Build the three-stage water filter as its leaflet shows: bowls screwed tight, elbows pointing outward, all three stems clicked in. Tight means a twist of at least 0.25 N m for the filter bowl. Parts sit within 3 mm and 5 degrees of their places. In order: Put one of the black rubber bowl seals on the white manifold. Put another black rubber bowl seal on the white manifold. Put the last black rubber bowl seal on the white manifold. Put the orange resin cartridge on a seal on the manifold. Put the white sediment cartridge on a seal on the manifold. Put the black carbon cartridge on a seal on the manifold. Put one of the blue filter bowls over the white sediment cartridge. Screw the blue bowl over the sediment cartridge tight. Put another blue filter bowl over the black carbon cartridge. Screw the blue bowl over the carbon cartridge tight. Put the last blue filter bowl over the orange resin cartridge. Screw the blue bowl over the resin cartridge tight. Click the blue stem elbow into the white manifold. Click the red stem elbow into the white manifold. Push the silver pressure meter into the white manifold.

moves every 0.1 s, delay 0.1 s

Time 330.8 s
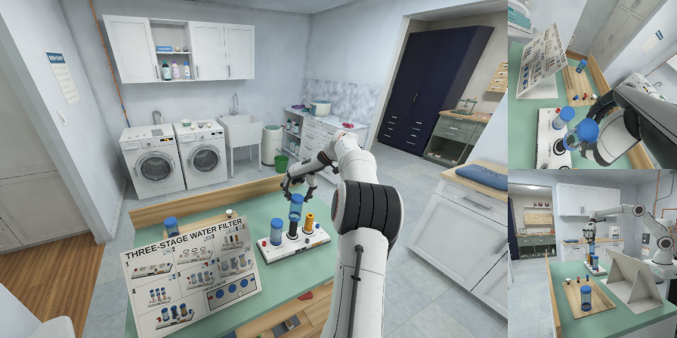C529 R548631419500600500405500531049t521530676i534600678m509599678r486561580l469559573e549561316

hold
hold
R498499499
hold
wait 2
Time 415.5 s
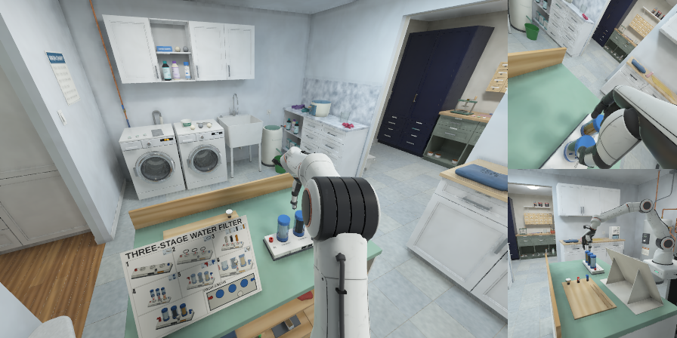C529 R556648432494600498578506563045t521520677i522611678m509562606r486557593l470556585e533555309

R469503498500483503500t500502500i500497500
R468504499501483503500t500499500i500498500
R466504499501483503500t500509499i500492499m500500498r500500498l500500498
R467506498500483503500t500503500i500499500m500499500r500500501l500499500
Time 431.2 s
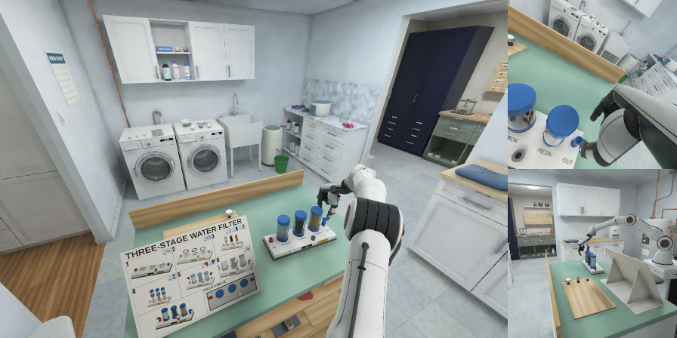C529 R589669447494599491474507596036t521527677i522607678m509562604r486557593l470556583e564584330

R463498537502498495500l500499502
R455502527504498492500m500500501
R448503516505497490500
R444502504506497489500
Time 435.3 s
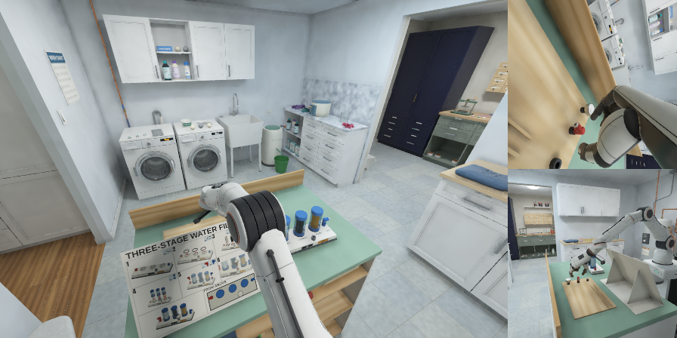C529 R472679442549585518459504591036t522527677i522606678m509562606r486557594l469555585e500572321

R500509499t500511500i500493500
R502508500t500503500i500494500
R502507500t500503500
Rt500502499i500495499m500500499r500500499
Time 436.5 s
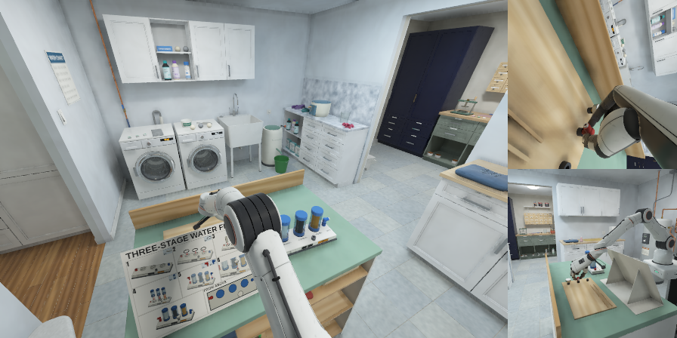C529 R471685442550584519458505591005t521547677i522585678m509562605r486557594l470555585e499575323

Rt500503499i500496499m500500499
Rt501509497i502489496m500500496r500500496l500501497
Rt502516495i503484494m500499495l501500496
Rt502518494i503485494m500500495r500500496l501501496
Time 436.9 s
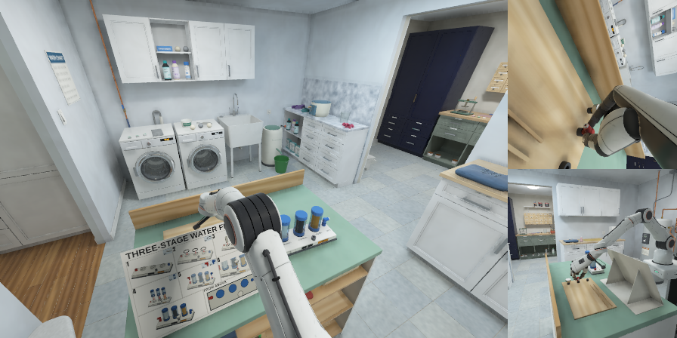C529 R471685442550584519458505591003t521548677i523581678m509562603r486557592l470556583e499575323

Rt502519494i502484494m500500495r500500496l501501496
Rm500500496r500500496
Rt502517495m500500496r500500496l500501497
Ri503484495m500500496r499501496l500501497
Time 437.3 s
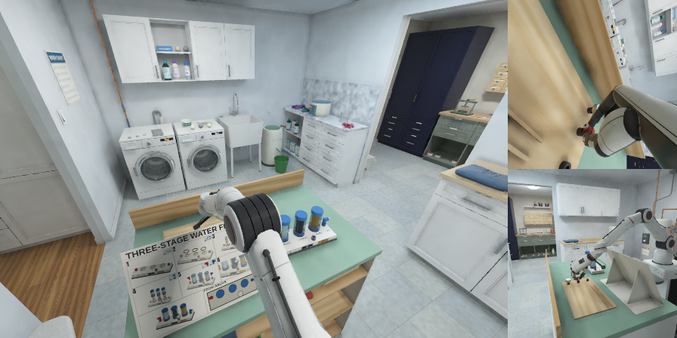C529 R471685442550584519458505591001t521549676i523581678m509562597r486557587l470557578e499575323

hold
R501497499m500500496r500501496l500501497
R501492499m500500496l500501497
R501487499
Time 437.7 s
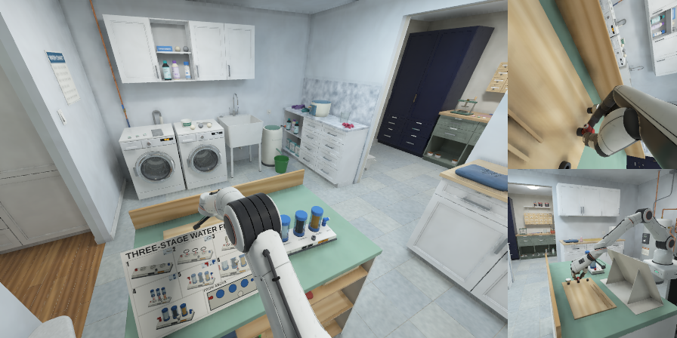C529 R471685442550584519458505591002t521549676i523581678m509562593r486558582l470558574e499574322

R502483498t503518494m500501497r499502498l500501498
R505480497
R513476493499501500500
R522472489499502501500t503517495m500501500r500502499
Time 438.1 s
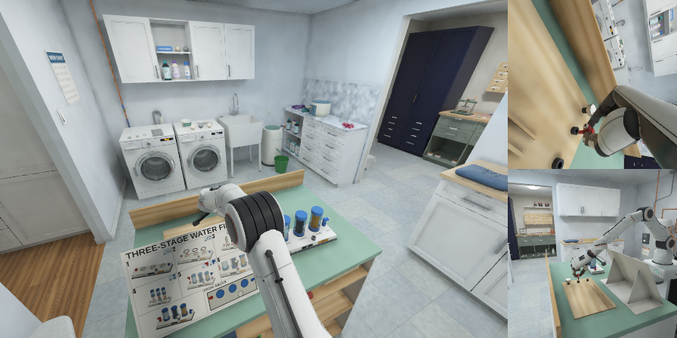C529 R472679442550584519458504591002t521549676i523582678m509563589r486559580l469560572e500571321

R530469486499502502500
R535466483499502502500
R538466482499502502500
R538469481498503503500
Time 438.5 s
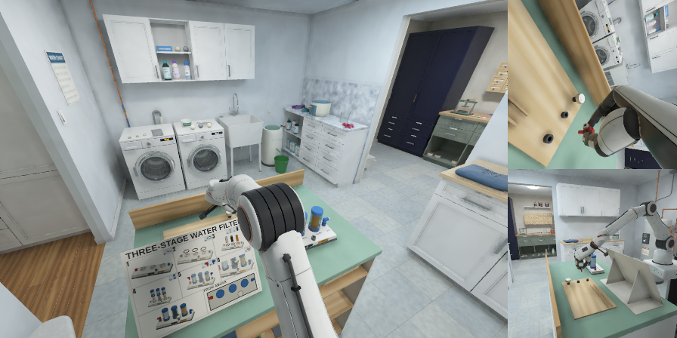C529 R483666436549585518460504592002t521549676i523582678m509564589r486561579l469560572e508560312

R540475478498504503500
R542481474498503503500
R542487470498503502500
R542493469
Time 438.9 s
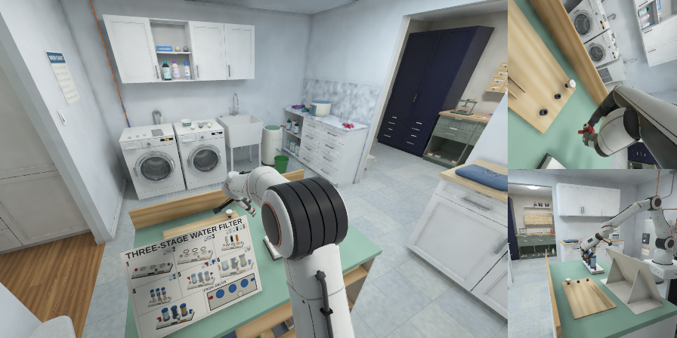C529 R502654425545588515463503593002t521549676i523582678m509564589r486561579l469560572e521548296

R539504469498501500500
R536515471498501500500
R524529479
R512539488
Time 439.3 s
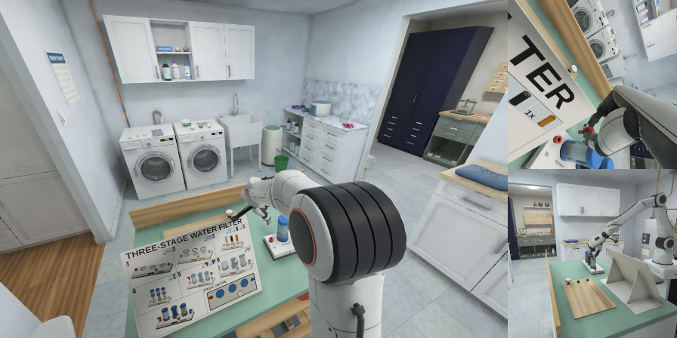C529 R518658412544589513465504594002t521549676i523582678m509564589r486561579l469560572e525545288

R503538494500500499500
R501528498
R500514498
hold
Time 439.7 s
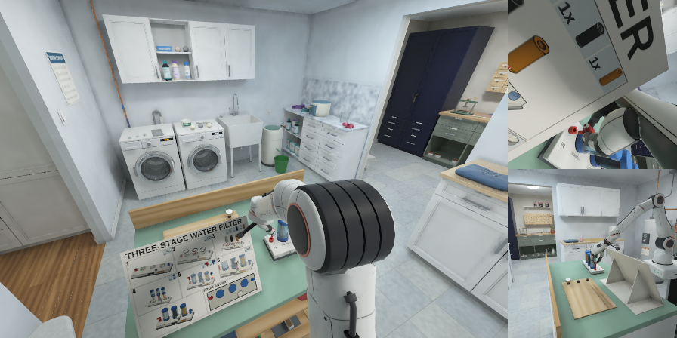C529 R519671410544589513465504594002t521549676i523582678m509564589r486561579l469560572e525547293

R500498499500500500500
hold
Rt504517495i502484494
hold
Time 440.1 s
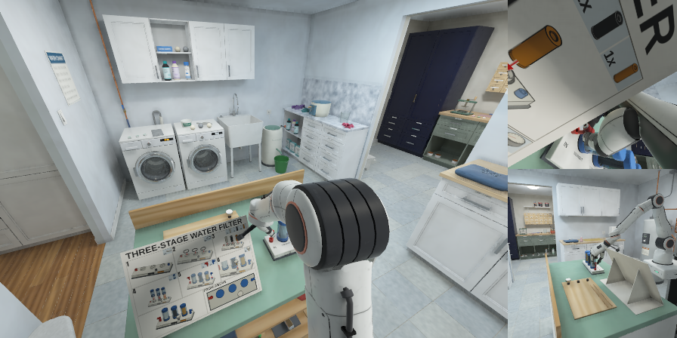C529 R519672410545589513465504594002t521549676i523582678m509564589r486561579l469560572e524547294

hold
hold
hold
hold
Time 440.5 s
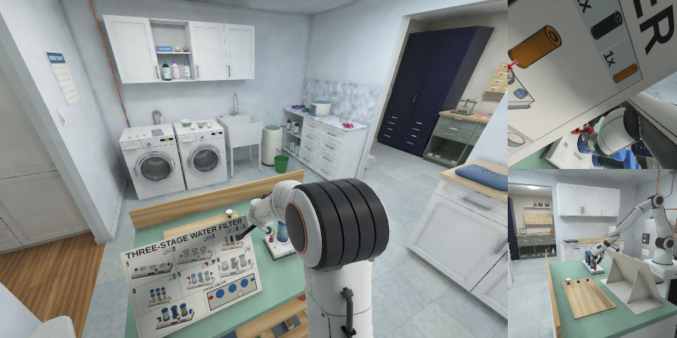C529 R519672410545589513465504594003t522549676i523581678m509564589r486561579l469560572e524547294

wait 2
R501500499501499499500
R501500499503498499500
R500500499505497499500
R500500499505497499500
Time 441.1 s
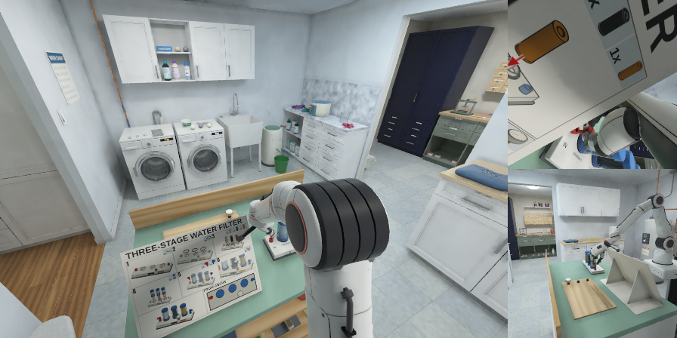C529 R519673410545588515464503593003t522549676i523581678m509564589r486561579l469560572e524547294

R499502499503498499500
R500504499
R500505499
R501503499
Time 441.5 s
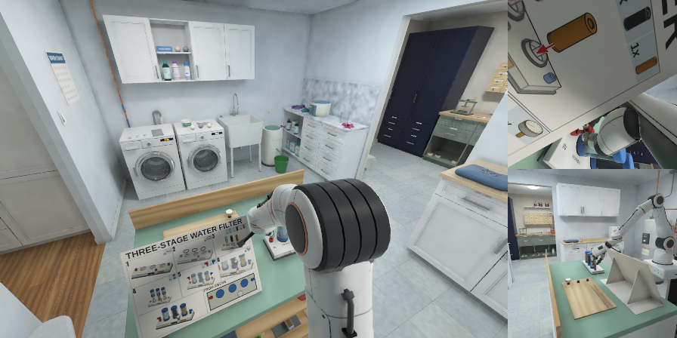C529 R519674410546587520461499592003t522549676i523581678m509564589r486561579l469560572e524547294

R501502499
R501503499
R501504500
R501505500
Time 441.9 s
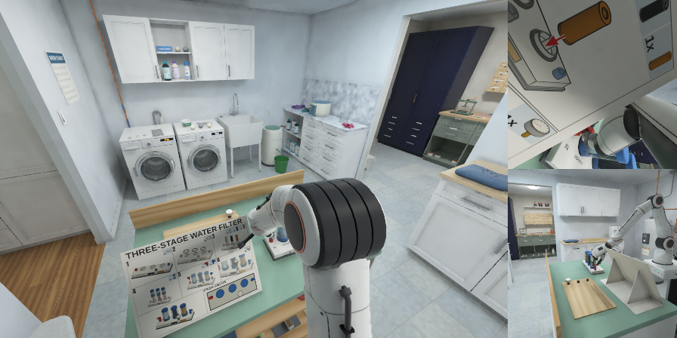C529 R519675410546587520461499592003t522549676i523581678m509564589r486561579l469560572e524547295

R501505499
R500504499
R500503499
R501502500
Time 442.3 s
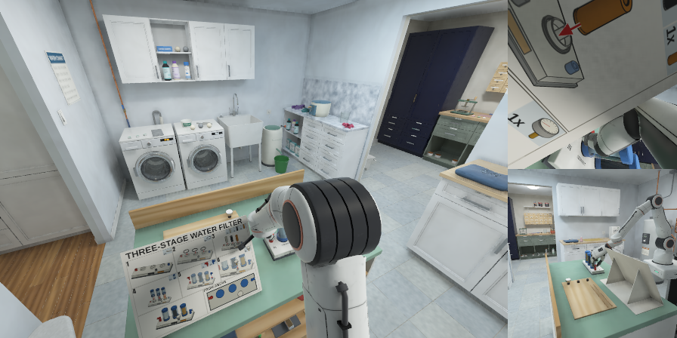C529 R519678410546587520461499592003t523549676i523581678m509564589r486561579l469560572e523548297

R501501499
R501501499
R501502499
R501503500
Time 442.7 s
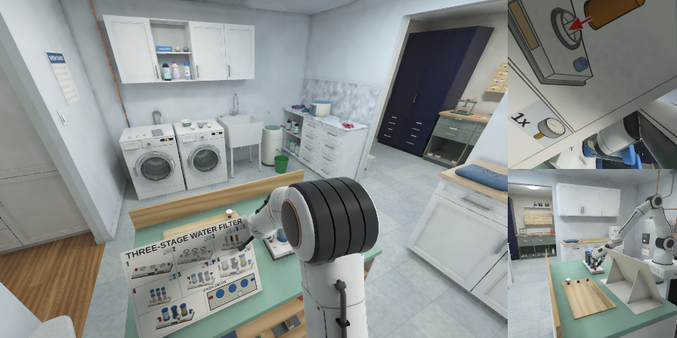C529 R519679411546587520461499592003t523549676i523581678m509564589r486561579l469560572e523548297

hold
hold
R501499500
hold
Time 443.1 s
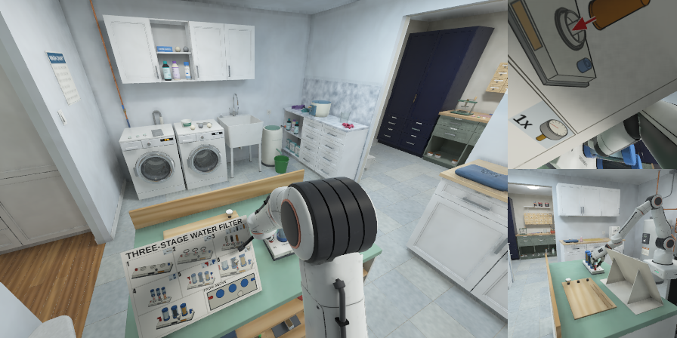C529 R519679411546586520461499592003t523549676i523581678m509564589r486561579l469560572e523549298

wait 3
Rt501518495
R502499499
R502498499501500500500
R502497500
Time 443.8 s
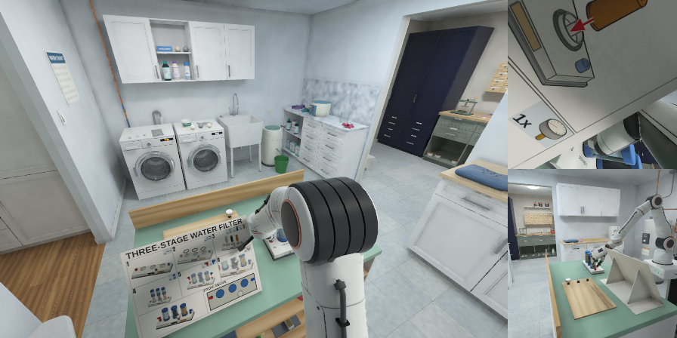C529 R519679410546587520461499592002t523549677i523582678m509564589r486561579l469560572e523548297

hold
hold
hold
R501499500t500509497i501492497
R501500500t499500500i500499500
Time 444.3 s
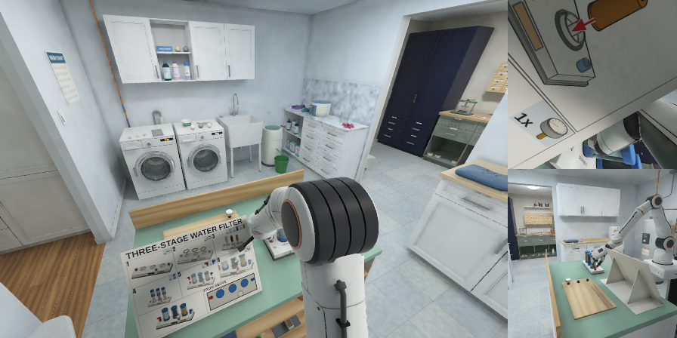C529 R519679410546586521461499592002t523549677i523582678m509564589r486561579l469560572e524548297

Rt500499500i500501500
R502500500t500499500i500502500
Rt500498500i500502500
Rt500498500i499503500
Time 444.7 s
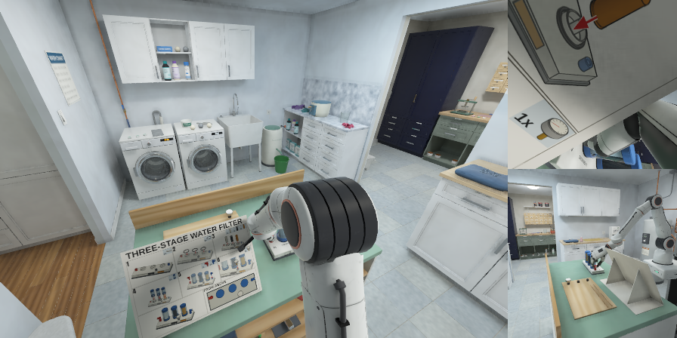C529 R519679411546586521461499592006t523547677i523584678m509564589r486561579l469560572e523548297

Rt500492500i499509500m500498504r500498505l501498505
Rt499491500i499509500m500499505l500498504
Rt499494500i499507500m499498510r500497509l501497508
Rm499500507r500499506l500499505
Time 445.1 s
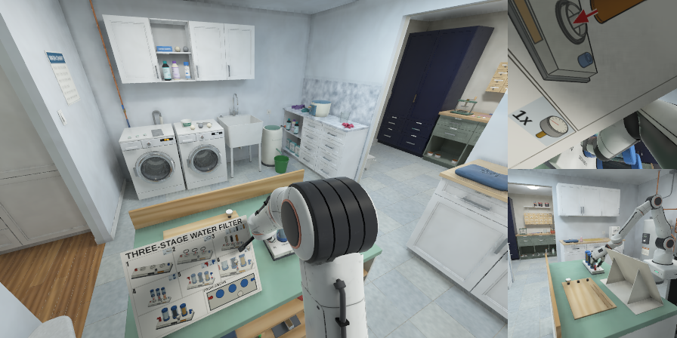C529 R519679411546586521461499592018t522539677i522593678m510563594r486559584l469558576e523548297

Rm500500504r500500505l500500505
Rm500500503r500500503l500500502
R499499499m500500503r500500503l501500502
Rm500500503l501500502
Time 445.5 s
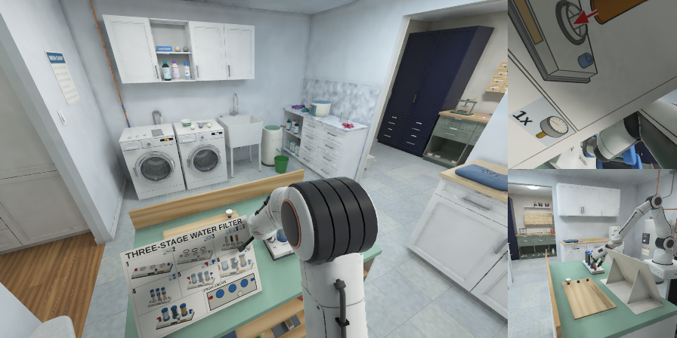C529 R519679411546586521461499592019t522538677i522595678m509562601r486558591l469556582e523548297

Rm500500503r500499502l501500502
Rm500500503r500499502l500499502
Rm500500503
Rl500499501
R501493499500501501500t500495500i500505500
R503481499501504503500t500490500i500510500
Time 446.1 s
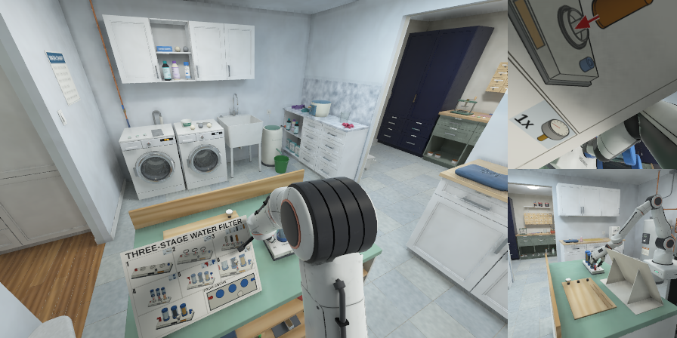C529 R519679411546586521461499592019t522538677i522595678m509561605r486557594l469556585e523548297

R506472501502508505500t500489500i500511500
R508470502502512506500
R507473503502514507500
R506476503503514508500
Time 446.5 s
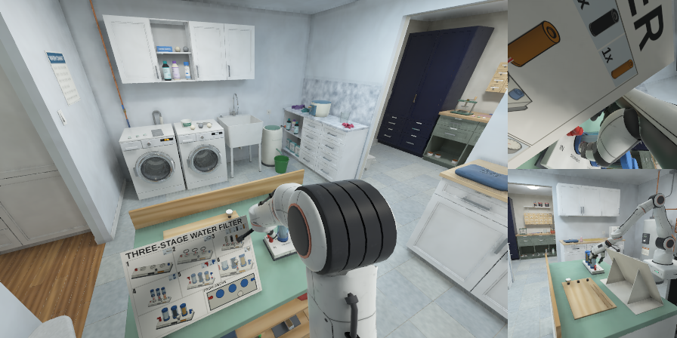C529 R521668411541589517474493596036t521527677i522606678m509562605r486557594l469555585e525545290

R505479505503515508500t500499500
R504482506503515508500
R501486507503515508500
R498488508503515508500
